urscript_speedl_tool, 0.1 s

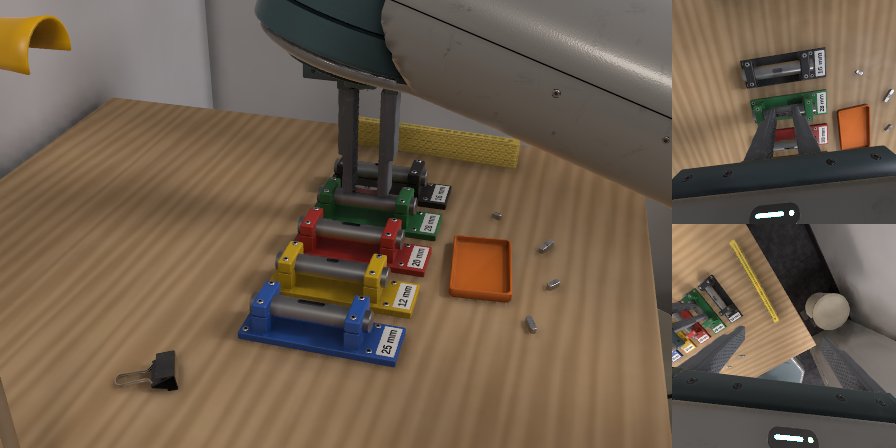R 235 234 931, 0 100 0, 83 0 56, 128. L 36 407 769, 0 100 1, 96 0 -27, 27. Camera 1259, 0 52 86, 100 0 0

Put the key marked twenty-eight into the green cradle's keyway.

speedl(in_tool([0.005, 0.001, 0.004, 0.00, 0.00, 0.00]), a=5) # right
rq_move(0) # right
speedl(in_tool([0.001, -0.002, -0.047, 0.03, 0.03, 0.00]), a=5) # left
rq_move(228) # left
